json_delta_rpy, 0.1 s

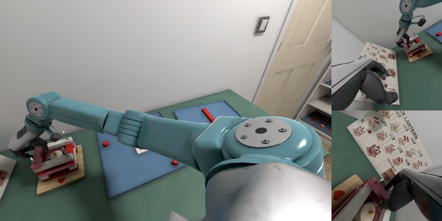R 686 -144 102, 18 -11 -98, 54 84 0, 14, tips 14 26 124, 15 68 125, 7 44 72. L 483 69 225, 0 0 -100, -99 16 0, 50, tips 15 -14 124, 21 -79 125, 4 -79 125. Base. Head -59 37. Camera 119 -74 560, 41 -68 -60, -86 -52 0

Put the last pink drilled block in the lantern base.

{"right": {"position": {"x": 0.0, "y": 0.0, "z": 1.0}}}
